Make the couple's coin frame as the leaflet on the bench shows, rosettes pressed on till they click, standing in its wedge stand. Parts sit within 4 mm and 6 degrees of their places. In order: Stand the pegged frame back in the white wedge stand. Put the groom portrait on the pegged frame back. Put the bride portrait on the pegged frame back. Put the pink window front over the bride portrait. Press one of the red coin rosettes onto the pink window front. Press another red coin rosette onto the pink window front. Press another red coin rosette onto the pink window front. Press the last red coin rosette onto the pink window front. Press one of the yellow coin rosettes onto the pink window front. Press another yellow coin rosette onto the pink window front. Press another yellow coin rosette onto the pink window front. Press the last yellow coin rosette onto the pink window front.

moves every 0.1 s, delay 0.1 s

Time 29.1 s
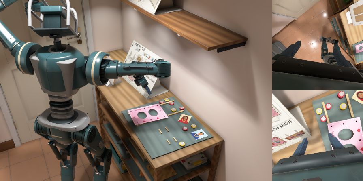C534 R519743613538591515535501406070e533665544 L342640660500600501595500470110e297608604

R546506468497500507500
R546506466497500507500
R544507465497499507500
R542507464497499507500e487507472
R541507463497499506500
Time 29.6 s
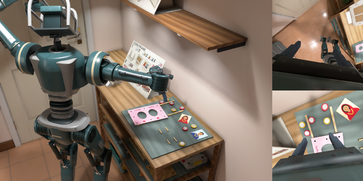C534 R544746596525596511535501407074e527668520 L342640660500600501595500470110e297608604

R540508461497499506500
R539508459497498506500
R538507458497498506500
R535508457497499505500e497503495
R535508457497499505500e497504496
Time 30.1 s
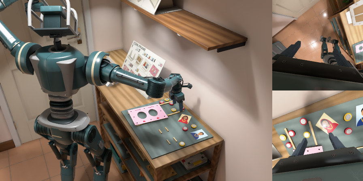C534 R565750576514599506538501407074e523670511 L342640660500600501595500470110e297608604

R534508455497498505500
R532508455497498505500
R531509454497498505500
R530509454498498505500
R528508455498498504500
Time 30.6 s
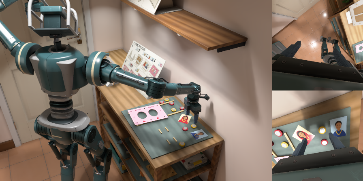C534 R583754553504600502540500408074e524671512 L342640660500600501595500470110e297609604

R522506464498499503500
R516503476498499502500e510496522
R509501489e506495515
Re501497505
R500501499
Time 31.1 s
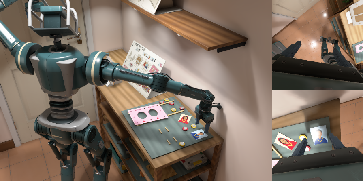C534 R593757537498600499542500409074e528669522 L342640660500600501595500470110e297608604

hold
hold
R497495499
R494490496500501500500e493498483
R490493493501502499500e492496479
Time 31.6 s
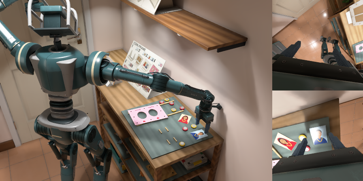C534 R593757537498600499542500409074e528669521 L342640660500600501596500470110e297608604

R488501492e491497481
R489508494
R492512496500501500500
R495509498
hold
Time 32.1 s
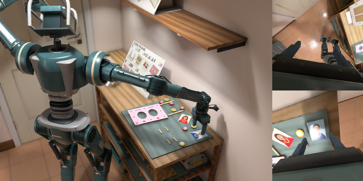C534 R588758534499600500540500408074e524668513 L342640660500600501595500470110e297608604

hold
hold
R500506500501500500500
R500512500
R500516500
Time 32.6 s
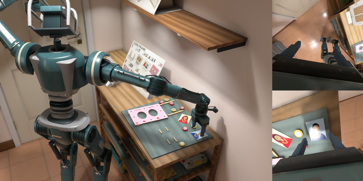C534 R587760534499600500540501408074e524669514 L342640660500600501595500470110e297608604

R501516500e509499516
R501513500
R500509500
R500504500
hold
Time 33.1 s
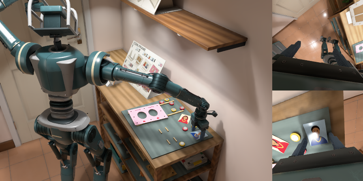C534 R587767534499600500539501408074e527669520 L342640660500600501595500470110e297608604

hold
hold
R500501500500500500497
hold
R500500500500500500497
R500499501500500500497
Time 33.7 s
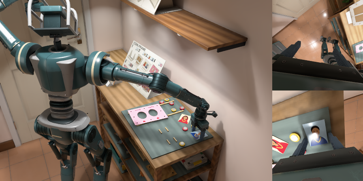C534 R587767533499600500539501408070e527669520 L342640660500600501595500470110e297608604

R500500500500500500497
R500500500500500500497
R500500500500500500497
R500500500500500500497
R500500500500500500497
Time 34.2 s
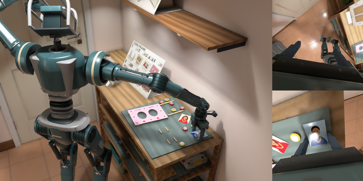C534 R587767534499600500539501408064e527669520 L342640660500600501595500470110e297608604

R500500500
R500500500500500500497
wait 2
R499495500
R498489502
R494483511501500499500e493492485 Le500500500
R489481523501501498500
R483483536502501495500
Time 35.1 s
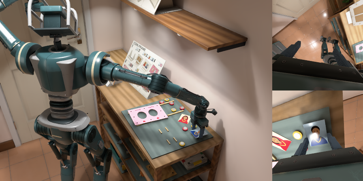C534 R586763535500600501539501408063e525667516 L342640660500600501595500470110e297608604

R479486546503502494500
R475488550503502493500
R473489550503502493500
R472490549504502493500
R470490549504502493500e500501499
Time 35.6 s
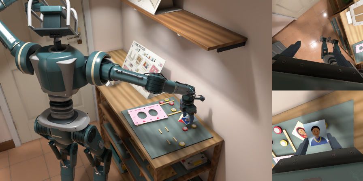C534 R574755558511599505537500407063e522663510 L342640660500600501596500470110e297608604

R470490547504502493500
R469489546504502493500
R467490544503502493500
R465490545503501492500
R464490543503501492500
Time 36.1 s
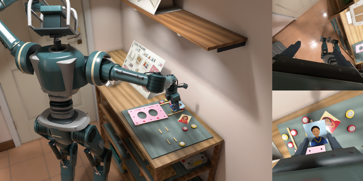C534 R557749582524596511534502406063e524663512 L342640660500600501596500470110e297608604

R463490542504501491500
R462490539504501491500
R460490539504501491500
R458491538504501491500
R457492535504501491500
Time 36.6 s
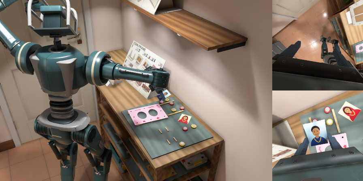C534 R537744603540590516533502406063e530666527 L342640660500600501595500470110e297608604

R455492533504500490500
R454492532503500490500e504513564
R452493530503500490500e499511570
R452492529504500489500e491510575
R450494527504499489500e482514576
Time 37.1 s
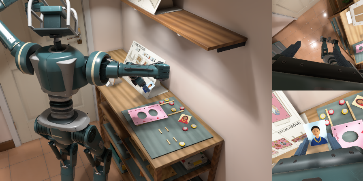C534 R513740620555581521533503406063e533672557 L342640660500600501595500470110e297608604

R450495526504499489500e474516574
R450496524504499489500
R448497523504498489500e454506573
R447498523503498488500e441483579
R448497524504498487500e426470577
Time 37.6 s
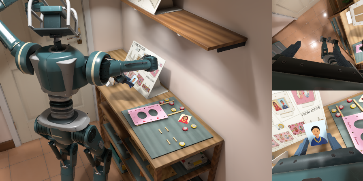C534 R487738633569566528535503406063e517679595 L342640660500600501595500470110e297608604

R448498525505498487500e419473563
R449501526505497487500e419486546
R452503530505497487500e421494532
R455505534504497487500e428504520
R460506541505496487500e435512511
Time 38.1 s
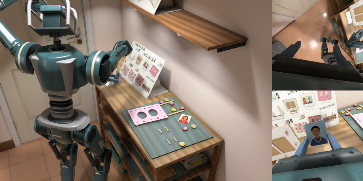C534 R461738646582544536539501408063e476669624 L342640660500600501596500470110e297608604

R467507545505496487500
R476508549505496488500e457527498
R484509550504497490500e468534494
R492507541503498492500e481531492
R497505528501498495500e491524493
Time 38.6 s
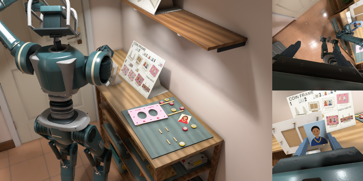C534 R445741670588521543544501410063e449680625 L342640660500600501595500470110e297608604

R500503514500498498500
R501502505
hold
hold
hold
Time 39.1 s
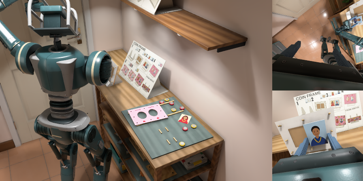C534 R444743677588517544545500411063e446686624 L342640660500600501595500470110e297608604

hold
R502501501
R505502502e504504500
R508503503e508507499
R510504504e509507499
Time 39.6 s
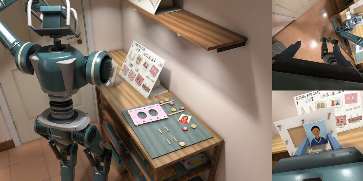C534 R445743678588517545545500411063e447687624 L342640660500600501596500470110e297608604

R509504504e507506499
R506503503e505505499
Re503503499
hold
hold
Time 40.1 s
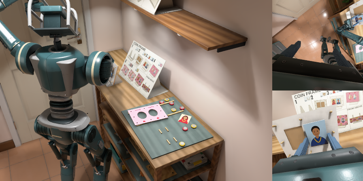C534 R448744679588517545545500411063e451690623 L342640660500600501595500470110e297608604

R502501501
R503502501
R503503501e504507498
R502503501e504509497
R501503501e503508497
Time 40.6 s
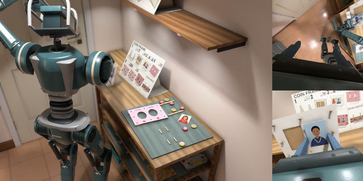C534 R449746680588517545545500411063e452691623 L342640660500600501596500470110e297608604

R500502500e501505498
Re501504499
hold
hold
hold
R500501500500500500509
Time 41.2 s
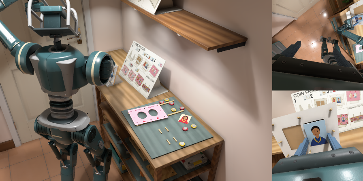C534 R449746680588517545545500411063e452693622 L342640660500600501595500470110e297608604

hold
hold
hold
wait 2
R493498497
R487497491499500501500
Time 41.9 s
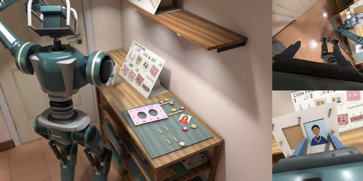C534 R449746680588517545545500411072e452694622 L342640660500600501595500470110e297608604

R482496480498500503500e497487504
R484494468496499504500e496469510
R497493457492499506500e507457513
R514493450489499508500e527458510
R528494450487499510500e546468504
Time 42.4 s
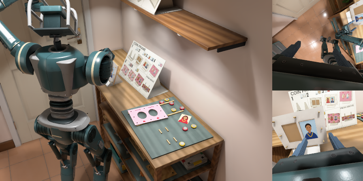C534 R444743664585527545547495412072e452683625 L342640660500600501596500470110e297608604

R534495453487499511500e555475498
R541496458487499512500e559477492
R545496463487499511500e561475486
R548497468487498511500e563474479
R551498470487498511500e562473471
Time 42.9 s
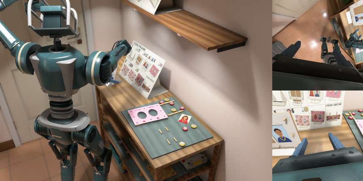C534 R464741643576552539553485416072e479668624 L342640660500600501595500470110e297608604

R552499474488498511500e561473463
R552500476489498511500e563481451
R552501477490497510500e569494435
R553502478490497510500e566504421
R553503479491497510500e554512412
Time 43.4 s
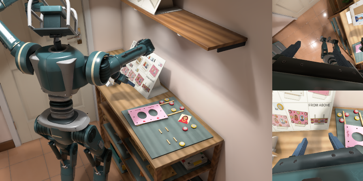C534 R491741630562573530561480423072e514658601 L342640660500600501595500470110e297608604

R553504478491496510500e542515406
R552505477491496510500e528517408
R553505476492496510500e513513415
R552507475492495509500
R551507475493495509500
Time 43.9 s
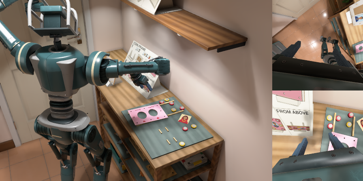C534 R518743619545587521570481431072e533665555 L342640660500600501596500470110e297608604

R550508474493495510500
R549509471493495510500
R547510469493494510500
R545510468494494509500
R544511466494494509500
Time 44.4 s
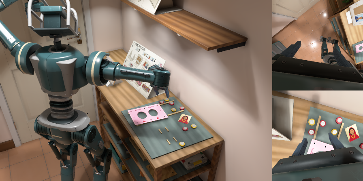C534 R544747605527596513579486440072e530667529 L342640660500600501595500470110e297608604

R543512465494494509500
R541513463494494510500
R540513461494493510500
R538513460495493509500
R534512462495494508500
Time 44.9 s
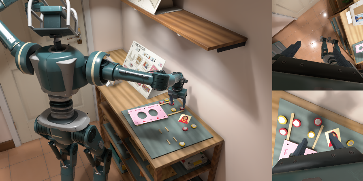C534 R566754586508600505587495451072e529667523 L342640660500600501595500470110e297608604

R526510469496495506500
R517507479498496504500
R509503489499498502500
hold
hold
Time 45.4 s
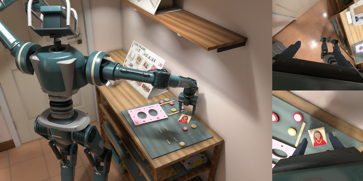C534 R577758574500600501590501457072e530667527 L342640660500600501595500470110e297608604

R500504500
R499508500499500500500
R499514500
R499517501
R499517501
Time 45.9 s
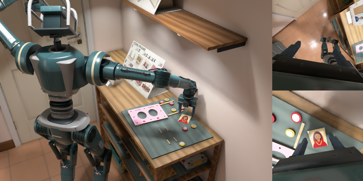C534 R576762574500600500590500456072e530667529 L342640660500600501595500470110e297608604

R500513500
R500509500
R500506500
hold
hold
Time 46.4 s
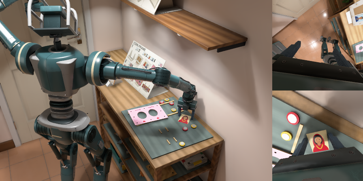C534 R576767574500600500590500456072e531668533 L342640660500600501595500470110e297608604

R500502500499500500500
hold
R500502500499500500497
hold
R500502500500500500500
R500502500500500500497
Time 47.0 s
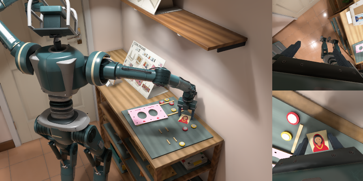C534 R576767574499600499590500456069e531668534 L342640660500600501595500470110e297608604

hold
R500502500500500500497
hold
R500502500500500500497
hold
R500502500500500500497
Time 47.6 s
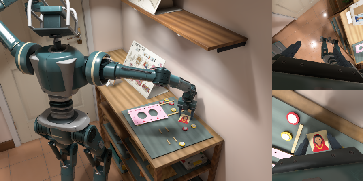C534 R576767574499600500590500456063e531668533 L342640660500600501595500470110e297608604

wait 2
R500495500
R498487499
R492474496
R485466492
R484470491
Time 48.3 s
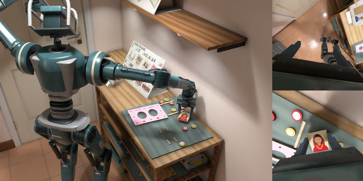C534 R574760573499600500590500456063e530667528 L342640660500600501595500470110e297608604

R487481493
R493492497
hold
hold
hold
B501501499
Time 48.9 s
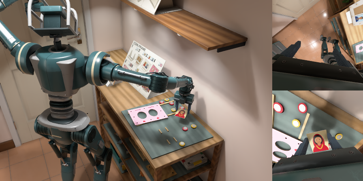C534 R570753571500600500590500456063e526667518 L342640660500600501595500470110e297608604

B503505496
B507510491
B512516486
B516521481
R500499501 B519526477
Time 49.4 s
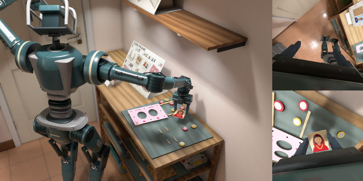C534 R566753570499600500589501454063e523667518 L342640666500600501595500467110e295608610

B522529474
B525533471
B526534469
B528536467
B528537467
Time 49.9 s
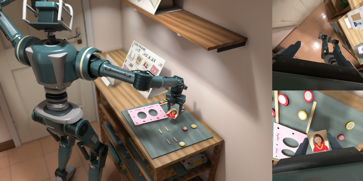C534 R556752570499600500583500445063e508667522 L342640688500600501591500458110e290608636

B528537467
B527536468
B526534469
B523531472
B521527475
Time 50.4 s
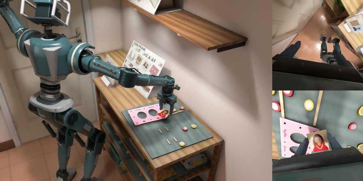C534 R543752571500600500576500436063e490667529 L344640714500600501585500448110e287608668

B518523479
B514519483
B510515487
B506509492
hold
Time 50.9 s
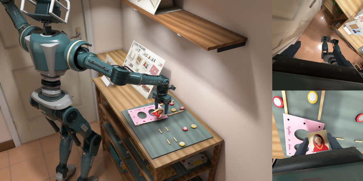C534 R536752572499600500572500431063e479667535 L347640727500600500582500442110e288608688

hold
hold
hold
hold
hold
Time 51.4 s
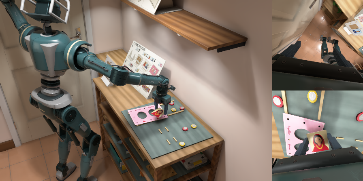C534 R536752572499600500572500431063e478667535 L348640727500600501581500442110e288608689

hold
R498498508500501500500
R496495519500502500500
R491491533500503500500
R487487543500505500500
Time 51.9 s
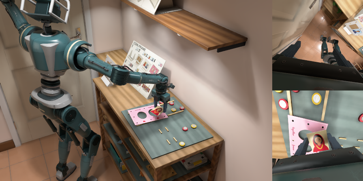C534 R535751577499600500570500429063e479667536 L348640727500600501581500442110e288608689

R484484549500506499500
R482482549501505499500
R478481548501505498500
R476480546501505498500
R475480545501504497500
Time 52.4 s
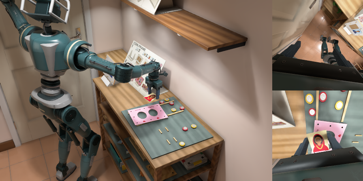C534 R525742602502600501563499423063e483666541 L348640728500600501581500442110e288608689

R474479545502504497500
R472479543502504497500
R471478542503504496500
R469478541503504495500
R468479540503504494500
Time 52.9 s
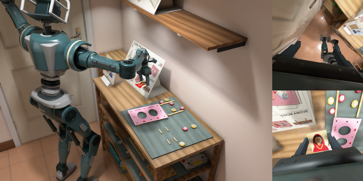C534 R510731624509600504557498418063e488665548 L348640728500600501581500442110e288608689

R467479539503503494500e514492528 Le500500500
R466479538503503493500
R465480538503503492500
R464482537504503492500
R462482537505503491500
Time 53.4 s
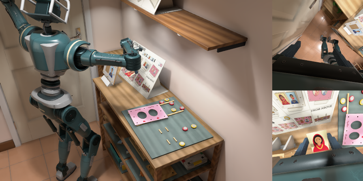C534 R491720644522597508552495415063e495662564 L348640727500600501581500442110e288608689

R462483536505502490500
R461486537506502488500e504487562
R460488536506502488500e499486566
R460491536507502486500e492488572
R460494535508502485500e484492575
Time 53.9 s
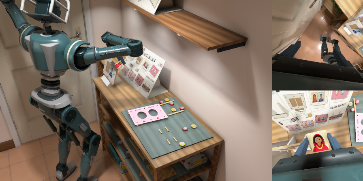C534 R471712663542589516548494412063e498656594 L348640728500600501581500442110e288608689

R460499535509501484500e474489577
R462503533509500484500e464480573
R467507530509500484500e455477567
R470511528510500483500e449488563
R474515525510500483500
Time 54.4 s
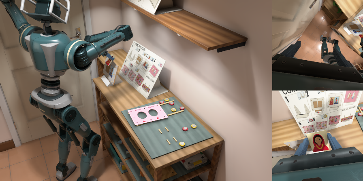C534 R452714679566570528544494410063e482648633 L348640728500600501581500442110e288608689

R476520523509499484500
R479524521509499484500
R483527519510499484500
R486530518510498484500e458531526
R488532516510498485500e456530522
